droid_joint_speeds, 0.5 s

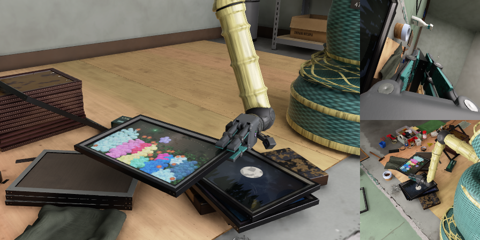R joints 97 3 23 102 -17 85 67, 812 30 184, 95 32 -3, 2 4 100, 15. Torso joints 56. Camera 1425 572 593, -60 -71 -38, -76 65 0

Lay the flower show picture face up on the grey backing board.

[0.10, 0.23, -0.46, -0.12, -0.98, -0.21, 0.57, 1.00, -0.001]
